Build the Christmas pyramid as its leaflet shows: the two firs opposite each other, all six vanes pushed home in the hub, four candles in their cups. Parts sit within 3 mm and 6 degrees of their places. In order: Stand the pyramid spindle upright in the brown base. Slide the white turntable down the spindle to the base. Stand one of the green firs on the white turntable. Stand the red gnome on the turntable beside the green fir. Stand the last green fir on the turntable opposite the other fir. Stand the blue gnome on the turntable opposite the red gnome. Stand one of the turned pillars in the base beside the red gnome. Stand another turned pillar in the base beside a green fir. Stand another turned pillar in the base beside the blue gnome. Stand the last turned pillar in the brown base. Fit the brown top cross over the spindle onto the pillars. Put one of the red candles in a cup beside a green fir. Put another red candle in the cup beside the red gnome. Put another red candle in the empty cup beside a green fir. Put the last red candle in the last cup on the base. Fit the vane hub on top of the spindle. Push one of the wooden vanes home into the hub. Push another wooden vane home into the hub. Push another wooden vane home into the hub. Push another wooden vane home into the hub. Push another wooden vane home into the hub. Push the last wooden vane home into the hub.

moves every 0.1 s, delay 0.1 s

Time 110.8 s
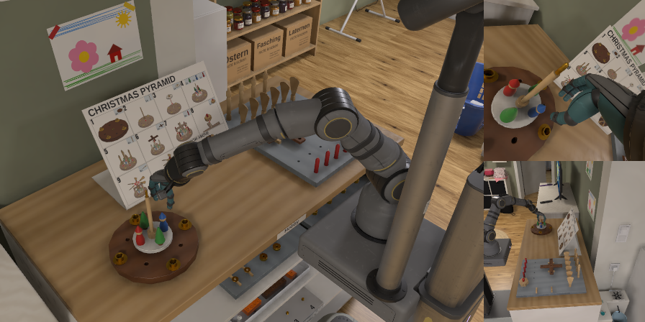C539 R456708470499600500432499573034t512516605i520562605m505563606e550636455

R519484572501503500500
R520488575501503500500
R522489575502504499500m500499500
R524488574502504499500
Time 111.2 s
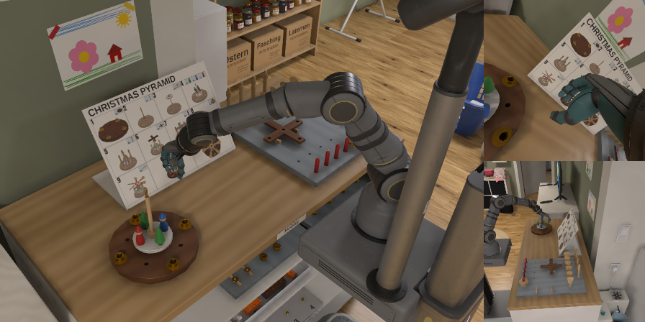C539 R462703491499600501434499575030t513518605i520561605m505561605e555631462

R526484573502504499500
R527481571502505499500
R528476570503506499500
R529473568503506498500
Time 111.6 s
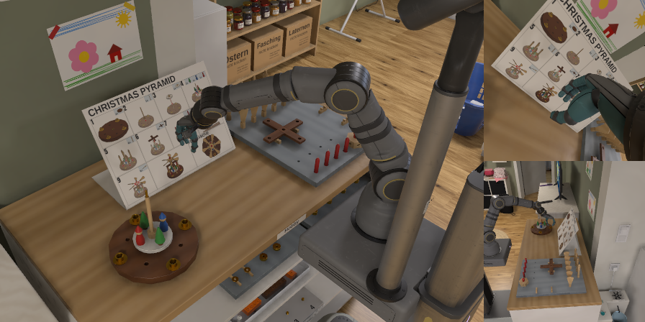C539 R469698514501600503437498578030t513518605i520560605m505561605e559629469

R530471567503506498500
R531470567503506498500
R531471567503506499500
R530472568503506499500
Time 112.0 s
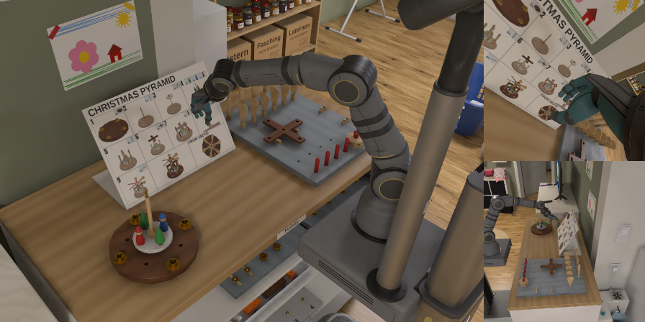C539 R479689534503600506443496582030t513518605i520560605m505561605e562627474

R528476569503505499500
R527481571502505499500
R524489573502503500500
R521498575501502501500
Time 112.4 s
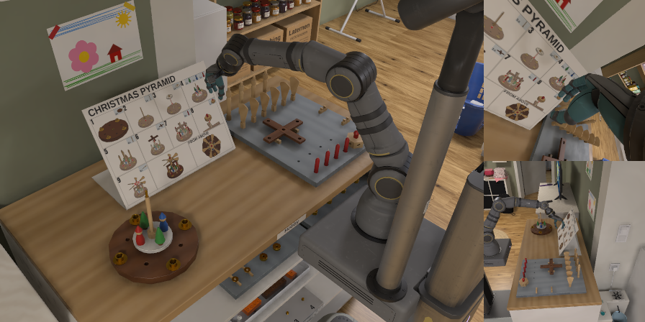C539 R487682555504600508447495585030t513518605i520560605m505561605e563628481

R517508575501501503500
R514516575500500503500
R511525573500499504500
R509532569500497505500
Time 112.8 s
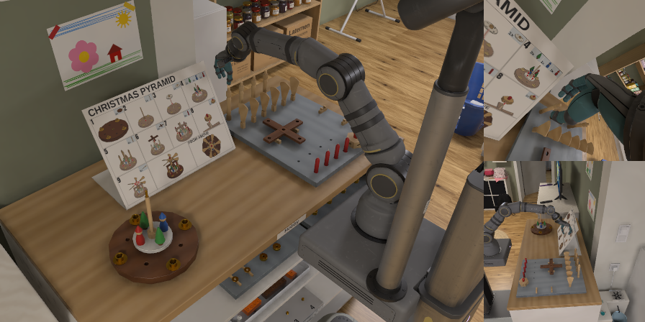C539 R492684578503600509448494585030t513518605i520560605m505561605e560636493

R507538561500497505500
R505540550499496505500
R503537535499497504500
R501531522499497504500
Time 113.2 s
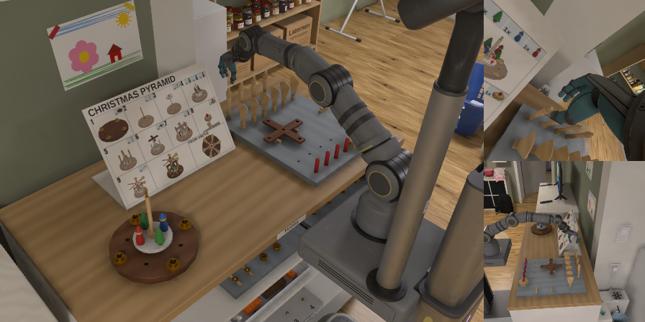C539 R494695596498600508445493583030t513518605i520560605m505561605e558650508

R501520511
R501511505
R500504502
hold
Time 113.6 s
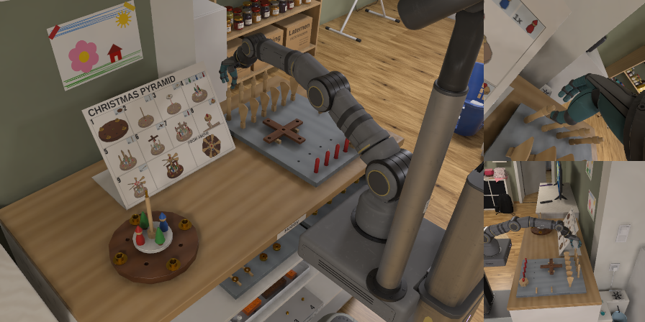C539 R494702600495600507444492582030t513518605i520560605m505561605e559657513

hold
hold
R500509500
R500519499
R500525499
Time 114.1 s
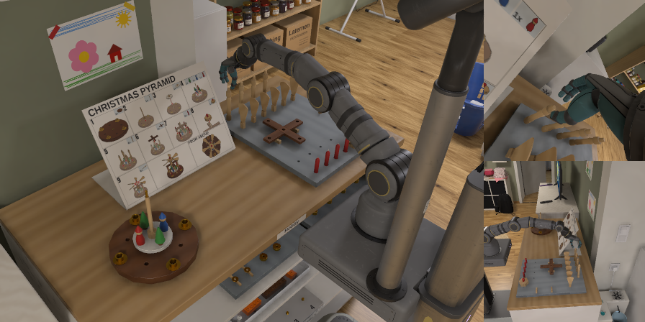C539 R494703601495600507444491582030t513518605i520560605m505561605e559658513

R500525500
R500518500
hold
hold
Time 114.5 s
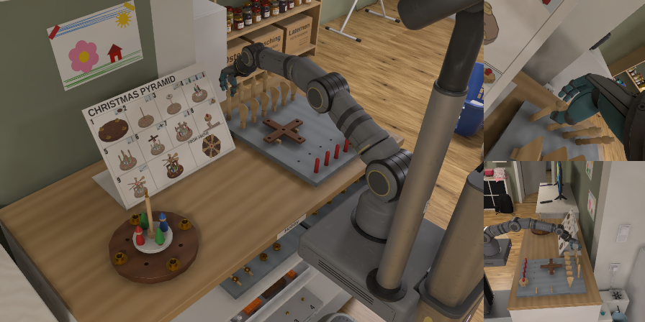C539 R494710601495600507444492582030t513518605i520560605m505561605e558658514

Rt500503500i500498500m500498500
R501500500t500505500i500495500m500495500
hold
Rt500505500i500495500m500495500
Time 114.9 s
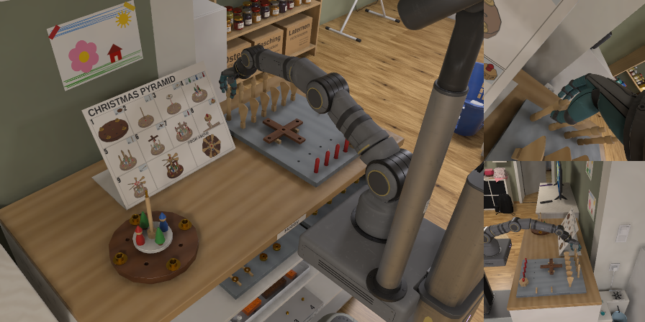C539 R494711600495600507444492582026t513520605i520559605m505559605e558659514

Rt500504500i500495500m500495500
Rt500504500i500495500m500495500
Rt500505500i500495500m500495500
Rt500505500i500495500m500495500
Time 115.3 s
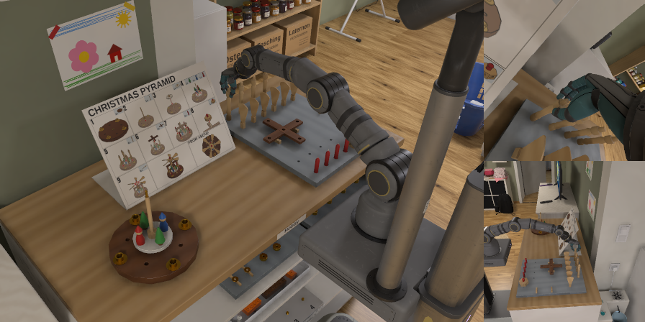C539 R494711600495600507444491582015t513525605i520553605m505553605e558658514

Rt500501500i500499500m500499500
Rt500505498i499498499m500499499
Rt500510497i499496498m500497498
Rt501512496i499495498m500495498
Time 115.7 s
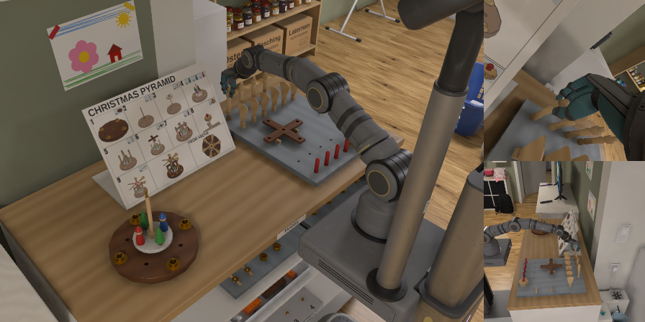C539 R494711600495600507444491582013t513526605i520551606m505551606e558658514

R500497500m500495498
R500488500i499494499
R500478500i499494498m500494498
R501478500
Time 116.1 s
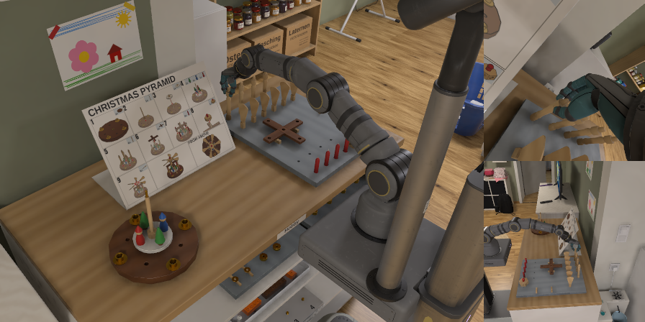C539 R494710600495600507444492582011t513528604i520551605m505551605e558658513

hold
hold
hold
hold
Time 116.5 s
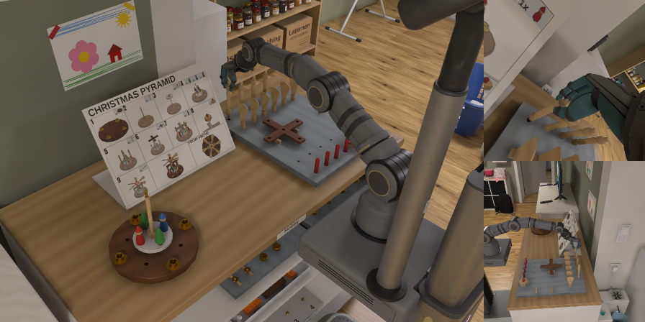C539 R494705600495600507444491582011t513527604i521550605m506550605e559657513

hold
hold
R500500500
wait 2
R500489499
R500476497500500499500
R500458491501500498500
R500445483501500497500
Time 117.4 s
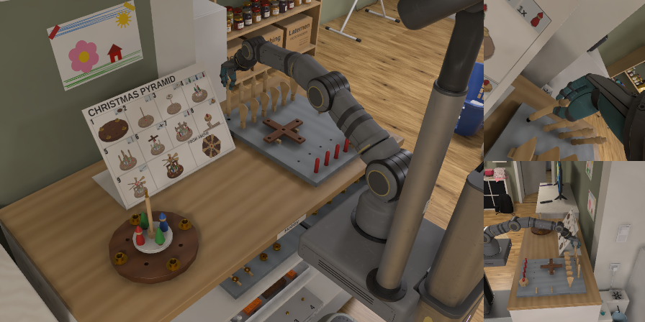C539 R494703600495600507444492582011t513527604i521550605m506550605e559657513

R499439470501500496500
R498440459501500495500
R497446448501501494500
R497453440501501494500
